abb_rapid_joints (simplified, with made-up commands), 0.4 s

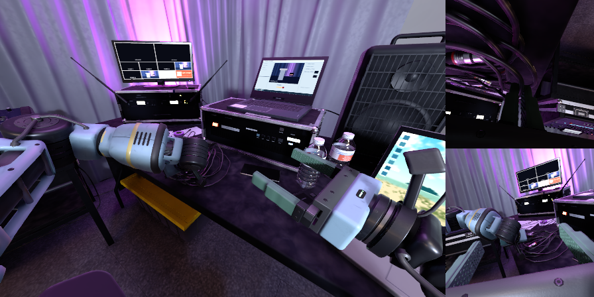R joints 82 9 -36 120 -121 48 -3, 494 96 236, 27 96 7, 96 -28 0, 110. L joints 145 60 -115 112 54 -109 -54, 533 473 53, 16 76 -63, -98 20 -1, 6. Torso joints 221. Head 34 28. Camera 246 51 396, 73 50 -48, 56 -83 0
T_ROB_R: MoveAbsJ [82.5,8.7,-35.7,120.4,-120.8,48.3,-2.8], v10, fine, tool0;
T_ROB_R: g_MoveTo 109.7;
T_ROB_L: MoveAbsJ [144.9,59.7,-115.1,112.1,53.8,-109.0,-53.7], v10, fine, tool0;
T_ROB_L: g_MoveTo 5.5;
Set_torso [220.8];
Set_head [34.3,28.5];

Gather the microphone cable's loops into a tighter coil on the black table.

T_ROB_L: MoveAbsJ [144.4,59.4,-113.8,111.7,56.2,-108.1,-53.5], v30, fine, tool0;
T_ROB_L: g_MoveTo 0.5;
Set_head [34.2,28.4];
